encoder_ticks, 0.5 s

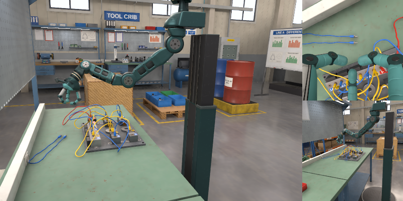R joints 12 45 69 33 -74 126, 699 -67 1061, 26 -3 -97, -74 -65 -17, 24, tips 0 -20 136, 18 10 136, -18 10 136. Torso joints 781. Base. Camera 568 1319 1414, -25 -94 -24, -97 26 2
2182,2558,2834,2423,1204,3484,24,0,-20,136,18,10,136,-18,10,136,781,0,0,2048

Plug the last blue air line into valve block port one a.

2181,2562,2836,2421,1199,3488,25,0,-20,136,18,10,136,-18,10,136,759,0,0,2048
